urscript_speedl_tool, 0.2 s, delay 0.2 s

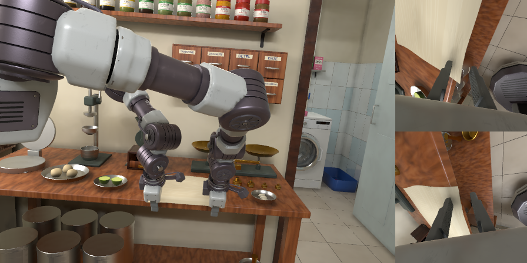R 89 445 892, 1 86 52, -2 52 -86, 38. L -106 445 897, 1 86 51, -2 51 -86, 38. Camera 438, 2 20 98, 100 -8 0

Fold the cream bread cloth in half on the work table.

speedl(in_tool([-0.002, -0.018, 0.001, 0.02, 0.00, 0.00]), a=5) # right
rq_move(197) # right
speedl(in_tool([0.002, -0.015, 0.006, 0.02, 0.04, -0.02]), a=5) # left
rq_move(196) # left
